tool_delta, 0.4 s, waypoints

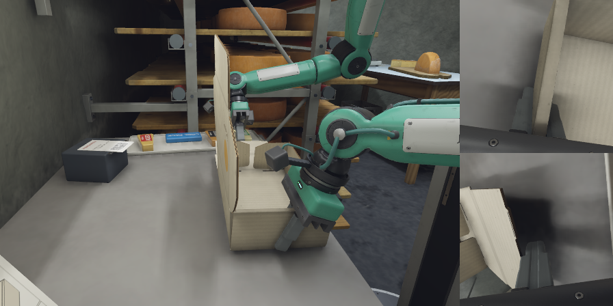R 37 302 836, 8 75 -66, -9 67 74, 0. L 91 316 423, -38 92 7, -12 -12 99, 9. Base. Camera 337, 0 36 93, 100 -1 0

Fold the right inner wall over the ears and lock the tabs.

R500473516503500500500 L497503508516501507491 B500500500
